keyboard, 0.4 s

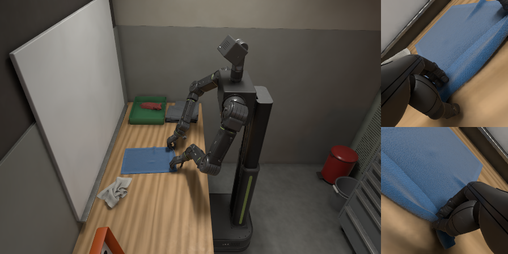R -105 1231 1410, 8 100 -3, -98 7 -19, 2, tips 15 29 105, 18 42 106, 1 44 107, -11 38 103, -23 40 91. L -66 1236 1237, -11 99 3, 99 11 -5, 39, tips 13 -13 104, 18 -65 106, 3 -65 105, -10 -66 102, -23 -68 92. Base. Camera 1254, 1 59 81, 100 -2 0

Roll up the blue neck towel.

R> x2 L> f3 s1
